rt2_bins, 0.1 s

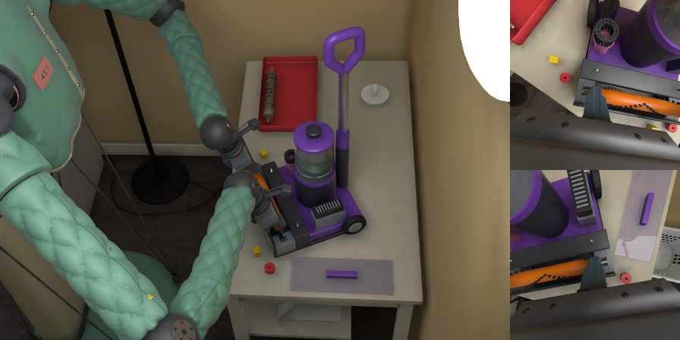R 623 -74 107, 40 13 -91, 34 -94 1, 0. L 555 111 108, 40 15 -91, 34 -94 0, 0. Base. Camera 692 -1117 1652, -7 62 -78, 100 1 -8

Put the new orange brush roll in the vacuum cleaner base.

0 128 128 128 128 128 128 255 128 128 128 128 128 128 255 128 128 128
